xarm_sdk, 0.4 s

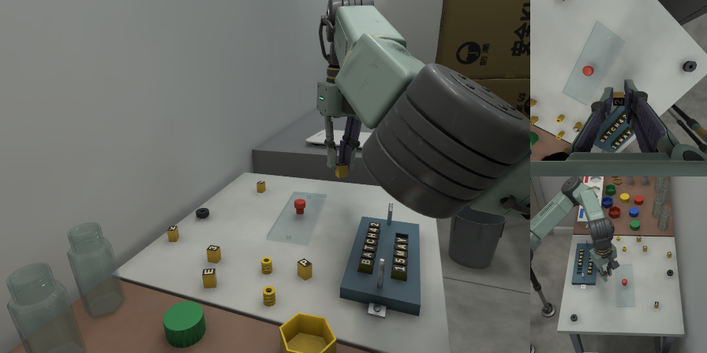R 613 31 127, 6 -3 -100, -58 -82 -1, 18. Base. Camera 319 585 332, 62 -70 -36, -76 -65 -5
arm.set_servo_cartesian([613.2, 31.3, 126.8, -179.7, -3.7, -35.4])
arm.set_gripper_position(126)
base.move(0.0, 0.0, 0.0)

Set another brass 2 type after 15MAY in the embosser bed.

arm.set_servo_cartesian([494.0, 63.2, 97.6, -180.1, -3.2, -66.2])
arm.set_gripper_position(100)
